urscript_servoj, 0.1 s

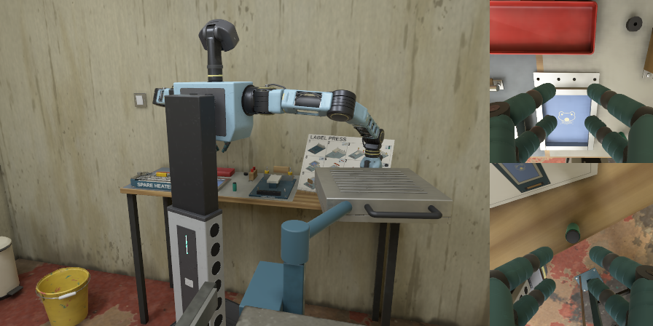R joints 89 81 -118 79 -83 62 -85, 403 -547 956, -1 1 -100, -16 -99 -1, 33, tips 19 -25 131, 19 25 131, -19 25 131, -19 -24 131. L joints 88 71 -104 120 -99 77 -20, 399 278 1031, 0 0 -100, 34 -94 0, 29, tips 19 22 131, 19 -23 131, -19 -23 131, -19 22 131. Torso joints 846. Base. Camera -1045 -942 1426, 78 57 -25, 58 -81 -2
servoj([1.5534, 1.4191, -2.0588, 1.3765, -1.4529, 1.0810, -1.4811]) # right
rq_move(179) # right
set_thumb([0.019, -0.025, 0.131]) # right
set_index([0.019, 0.025, 0.131]) # right
set_middle([-0.019, 0.025, 0.131]) # right
set_ring([-0.019, -0.024, 0.131]) # right
servoj([1.5423, 1.2432, -1.8128, 2.0968, -1.7202, 1.3398, -0.3507]) # left
rq_move(189) # left
set_thumb([0.019, 0.022, 0.131]) # left
set_index([0.019, -0.023, 0.131]) # left
set_middle([-0.019, -0.023, 0.131]) # left
set_ring([-0.019, 0.022, 0.131]) # left
set_torso([0.846])
set_base([0.000, 0.000, 0.0000])

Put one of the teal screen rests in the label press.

servoj([1.5683, 1.3813, -2.1367, 1.3342, -1.4220, 1.0172, -1.4818]) # right
rq_move(178) # right
set_index([0.019, 0.025, 0.130]) # right
set_ring([-0.019, -0.024, 0.130]) # right
servoj([1.5452, 1.2456, -1.8112, 2.0998, -1.7175, 1.3437, -0.3506]) # left
rq_move(188) # left
set_middle([-0.019, -0.022, 0.131]) # left
set_torso([0.845])
set_base([0.000, 0.000, -0.0002])
